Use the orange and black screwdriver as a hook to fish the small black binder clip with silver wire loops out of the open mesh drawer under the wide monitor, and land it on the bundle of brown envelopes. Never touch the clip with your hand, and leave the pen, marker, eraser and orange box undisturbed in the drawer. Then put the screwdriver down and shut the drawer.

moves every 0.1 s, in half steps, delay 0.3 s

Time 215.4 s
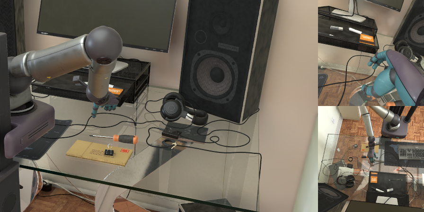C523 R452675644477589541549474583052t515513624i524580625m506580625r490540566l478539559e468578534

R385520560519544487500e544680738
R385522560517544488500e502710746
R391522557515540490500
R406520555515536490500
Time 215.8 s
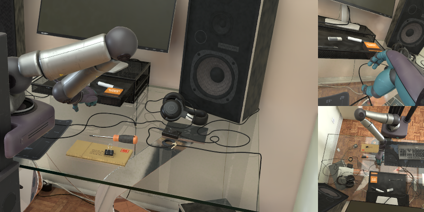C523 R434676656492583555566463565052t515513624i524580625m506580625r490540566l478539559e477585565

R432520551511528492500
R460518548507518495500
R484516547
R500514546
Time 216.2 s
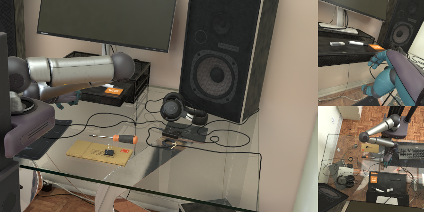C523 R418679665509578561576455547052t515513624i524580625m506580625r490540566l478539559e475615602

R506512542502502500500
R506508531e498508502
R505504524
R504500518
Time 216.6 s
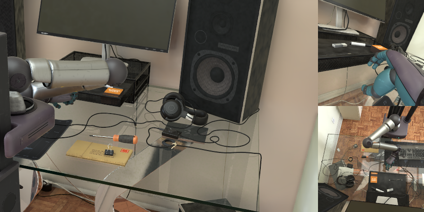C523 R415682673514577562578453541052t515513624i524580625m506580625r490540566l478539559e468624613

R504498516
R504498514
R504498516
R505498520i500501500
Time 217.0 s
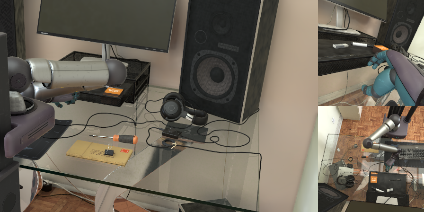C523 R416683677514577563578452541052t515513624i524580625m506580625r490540566l478539559e468625614

R507498525
R508500533
R510500541i500502500
R513498549i500503500
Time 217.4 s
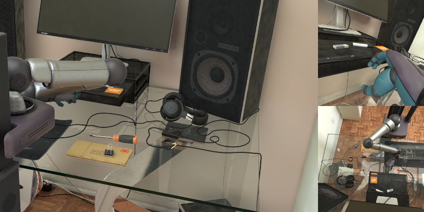C523 R417683680514577563578452541051t515513624i523578625m506580625r490540566l478539559e468625614

R513498555
R514496561i501504500e493496509
R515498565e491498511
R515498567e493496511
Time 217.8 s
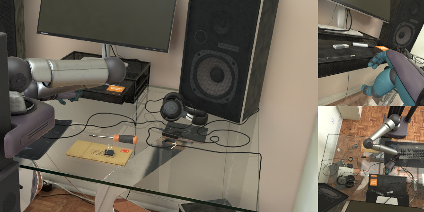C523 R418683687514577563578452541051t515513624i523578625m506580625r490540566l478539559e467624615

R515498567i502505500e492496513
R517496566e488496516
R517496566e488498516
R515496567e488500516
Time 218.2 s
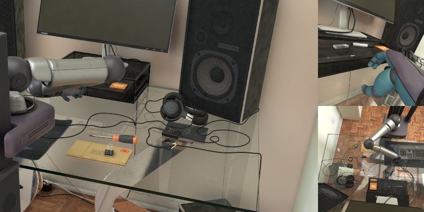C523 R420683697514577563578452541051t515513624i523578625m506580625r490540566l478539559e466623617

R515496565i502505500
R514496563
R514496559
R513496553i502506500
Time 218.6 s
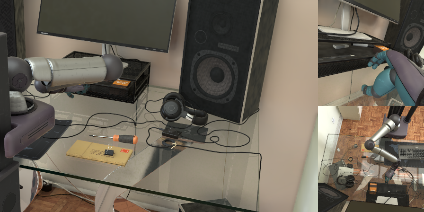C523 R423683708514577563578453541051t515513624i523579625m506580625r490540566l478539559e464623619

R510496545
R509496537i501506500
R508496531
R507498525
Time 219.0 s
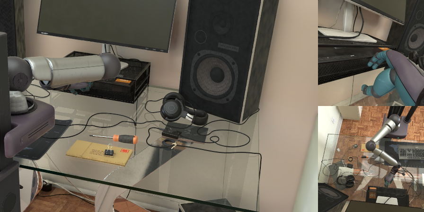C523 R425683718514577563578453541051t515513624i524579625m506580625r490540566l478539559e462622622

R505498522
R504500516i501504500
R504498512
hold
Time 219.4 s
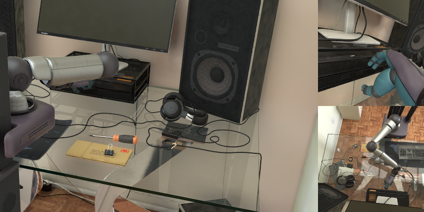C523 R426683723514577563578452541052t515513624i524581625m506580625r490540566l478539559e460622624

Ri501503500
hold
hold
R500500500
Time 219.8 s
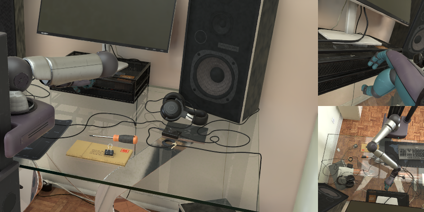C523 R427683725514576563578452541052t515513624i524581625m506580625r490540566l478539559e459622625

R500500502i501502500
R502500502
R503500504
R503500504i500502500
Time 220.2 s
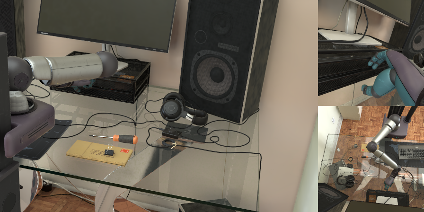C523 R427683725514576563578452541052t515513624i524581625m506580625r490540566l478539559e459622625

R501500504e502508498
R501500504i500502500e502508498
R503500504i501502500
R500498498500500500500
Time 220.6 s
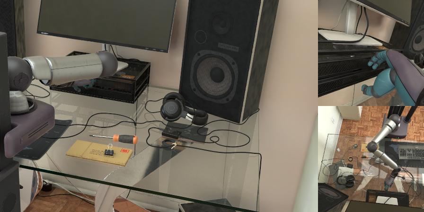C523 R427683726514576563578452541052t515513624i524580625m506580625r490540566l478539559e459622626

R500500498
hold
hold
hold
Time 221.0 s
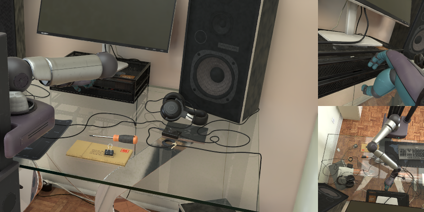C523 R427682726514576563578452540051t515513624i523579625m506580625r490540566l478539559e459623626

Ri502504500
R500502498
R499502496498498500500
R499502494
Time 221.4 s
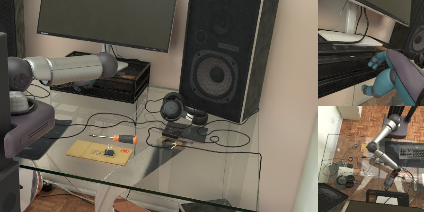C523 R427682726514576563578452540051t515513624i523579625m506580625r490540566l478539559e459623626

hold
hold
hold
R498498486
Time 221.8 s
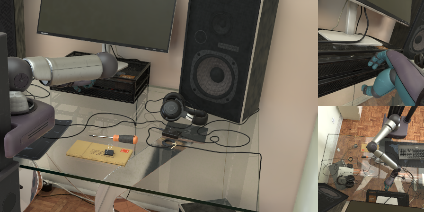C523 R427683726514576563578452541052t515513624i524580625m506580625r490540566l478539559e459623625

R494496473
R489492451498500500500i500500501
R485486431496500501500i499498500
R481472416492500501500i499497500
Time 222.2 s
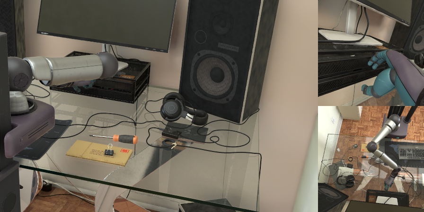C523 R427683725514576563578452541053t515513624i525582625m506580625r490540566l478539559e459623625

R479456406486500504500e530464468
R476442398480500505500
R476436394476500505500
R476436396474500505500e523448463
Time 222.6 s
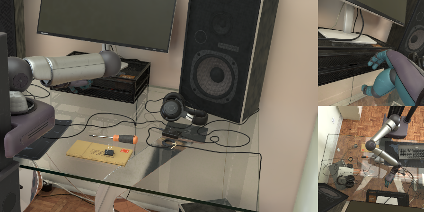C523 R424680715513578561578454542052t515513624i524580625m506580625r490540566l478539559e462620622

R479440406476500505500e521454463
R484452425480500505500e514466472
R489466447486500502500e510476481
R492480469
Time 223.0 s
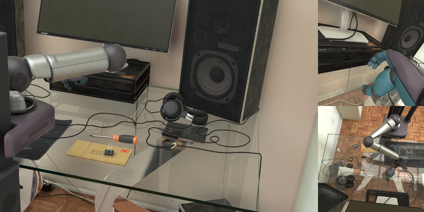C523 R421671698511585551579461547052t515513624i524580626m506580625r490540566l478539559e467612616

hold
R499496494498500500500
hold
hold
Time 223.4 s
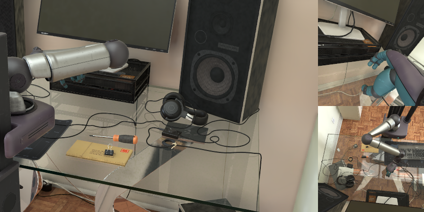C523 R419665690510589545580466550052t515513624i524580626m506580625r490540566l478539559e469607612

hold
hold
hold
R499498496
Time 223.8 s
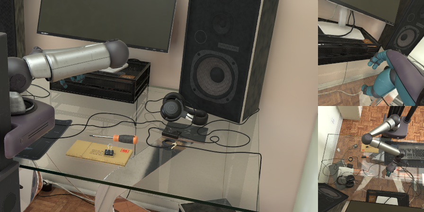C523 R419665689510589544580466550052t515513624i524580626m506580625r490540566l478539559e469607612

R501498496
hold
hold
hold
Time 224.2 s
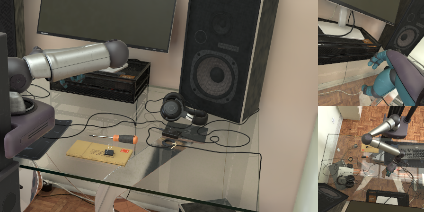C523 R419665689510589544580466550052t515513624i524580626m506580625r490540566l478539559e469607612

hold
hold
hold
hold
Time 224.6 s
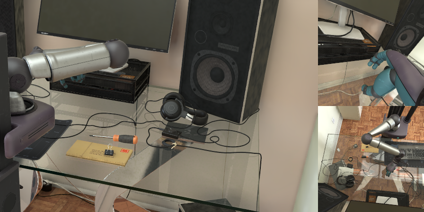C523 R419665689510589544580466550052t515513624i524580626m506580625r490540566l478539559e469607611

hold
hold
hold
hold
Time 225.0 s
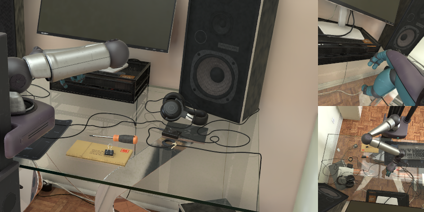C523 R419665689510589544580466550052t515513624i524580626m506580625r490540566l478539559e469607611

hold
hold
hold
hold
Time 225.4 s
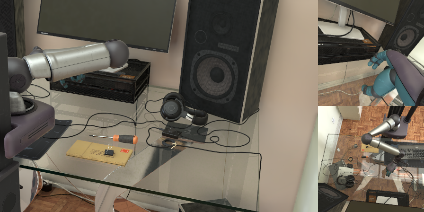C523 R419665689510589544580466550052t515513624i524580626m506580625r490540566l478539559e469607611

hold
hold
hold
hold
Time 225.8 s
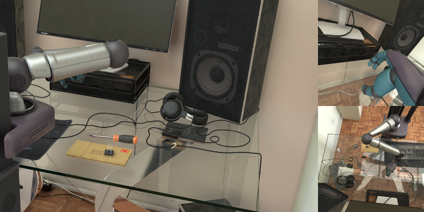C523 R419665689510589544580466550052t515513624i524580626m506580625r490540566l478539559e469607612

done
